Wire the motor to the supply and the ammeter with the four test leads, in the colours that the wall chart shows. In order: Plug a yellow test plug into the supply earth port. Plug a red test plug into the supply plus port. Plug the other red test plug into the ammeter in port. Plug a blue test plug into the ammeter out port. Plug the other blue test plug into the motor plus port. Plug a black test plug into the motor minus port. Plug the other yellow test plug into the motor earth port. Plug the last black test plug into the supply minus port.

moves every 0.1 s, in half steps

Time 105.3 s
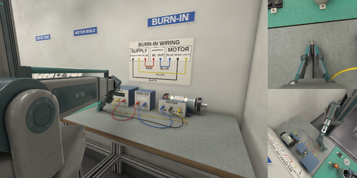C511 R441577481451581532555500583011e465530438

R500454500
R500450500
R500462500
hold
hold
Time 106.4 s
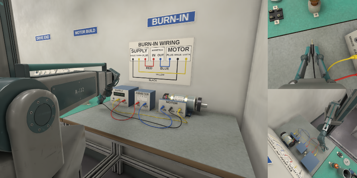C511 R442566482456581538566500575011e464521436

R506474514500548500500
R507476516500550500500
R506476517501550499500
R507478518501550499500
R508480520503550500500
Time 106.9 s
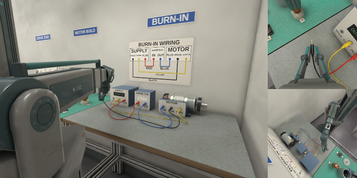C511 R443562486472581551588500548011e457516432

R508484523501548501500
R510488524500548500500
R511490525500550500500
R510494527500550500500
R510496527500550500500
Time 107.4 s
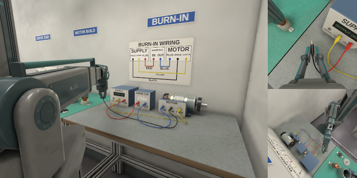C511 R445559491491581558599500515011e450514433

R511500525500550500500
R511504525500550500500
R513506524500550500500
R513508524500550500500
R513510524500550500500
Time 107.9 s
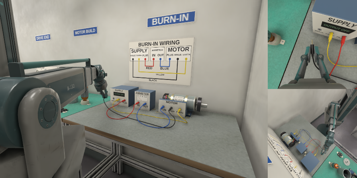C511 R448560496511581557598500480011e442515438

R513514524501548499500
R513518524501548499500
R516524527500544500500
R518530530500532500500
R518534533
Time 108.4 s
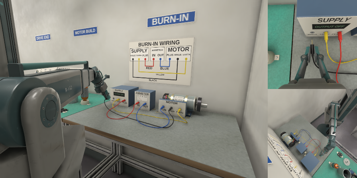C511 R451565501528581552588500452011e436518446

R513526524
R507516513
hold
hold
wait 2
R503500506
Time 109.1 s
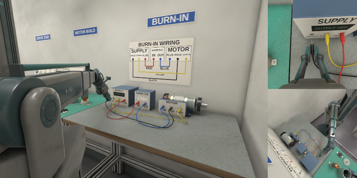C511 R452568504528581551587500451011e437521449

R506500511
R510500518
R511500523
R516500527
R517500528
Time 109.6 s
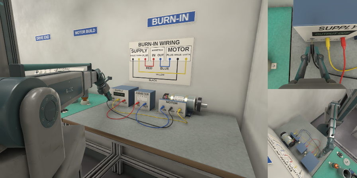C511 R454568508528581551587500451011e438521453

R518500530
R517500531
R518500533
R516500530
R514500528
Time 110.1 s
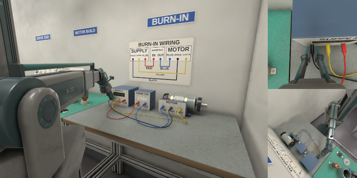C511 R456568512528582550587500451011e441521458

hold
hold
hold
R503500508
R499500499
R497500497
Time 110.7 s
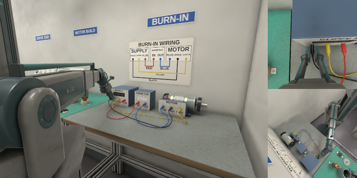C511 R456568512528582550587500451011e441521458

hold
hold
R499500499500500500514
hold
hold
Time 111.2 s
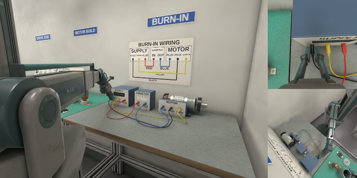C511 R456568511528581551587500451016e441521458

hold
hold
hold
R500496497
R494480489
R487460476
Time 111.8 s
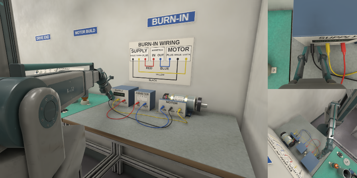C511 R456566511528581551587500451025e440520457

R477436460
R469420446
R462408434
R456404425
R455410424
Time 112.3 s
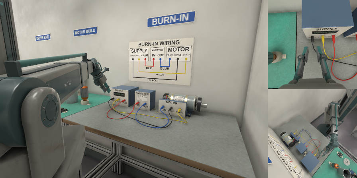C511 R449549498528581551587500451025e435507446

R458420426
R466436438
R473452450
R482470470
hold
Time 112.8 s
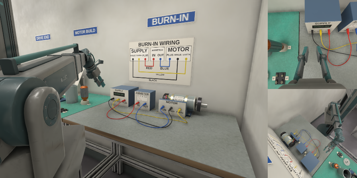C511 R443538487528581551587500451025e430496434

hold
hold
R500500500
hold
hold
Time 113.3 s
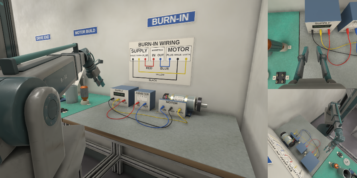C511 R443538487528581551587500451025e429496434

hold
hold
hold
hold
hold
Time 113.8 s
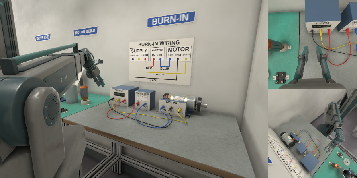C511 R443538487528581551587500451025e429496434

done
